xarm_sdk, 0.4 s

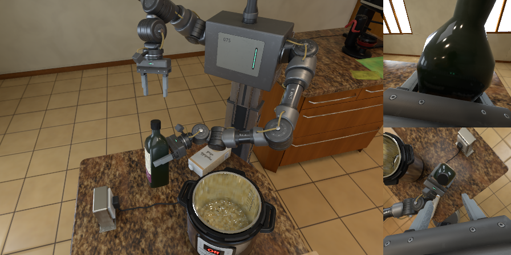R 576 -138 412, 27 15 -95, 30 -95 -7, 64. L 682 -97 186, 84 -52 -15, -54 -80 -26, 82. Camera 1134 350 908, -63 -38 -67, -51 86 0
right.set_servo_cartesian([575.6, -137.7, 412.1, -176.0, -17.9, 16.0])
right.set_gripper_position(492)
left.set_servo_cartesian([681.9, -96.9, 186.4, -119.8, -72.7, -92.9])
left.set_gripper_position(633)

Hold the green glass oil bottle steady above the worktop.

right.set_servo_cartesian([603.4, -109.4, 378.8, -177.1, -19.7, 15.8])
left.set_servo_cartesian([673.9, -84.2, 189.3, -111.3, -71.9, -99.5])
left.set_gripper_position(556)
